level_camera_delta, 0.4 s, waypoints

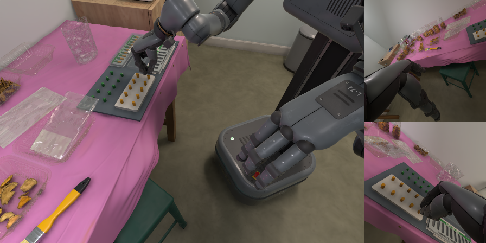R -111 411 544, -1 100 1, -97 -1 25, 0, tips 17 41 123, 24 55 125, 6 53 124, -13 40 63. L 153 270 162, 0 100 0, 93 0 37, 96, tips 17 13 122, 29 -106 123, 6 -107 125, -18 -107 121. Camera 1206, 0 78 62, 100 -1 0

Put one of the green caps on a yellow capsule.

R420497520500500500513t500491500i501507500m500509500r500500504
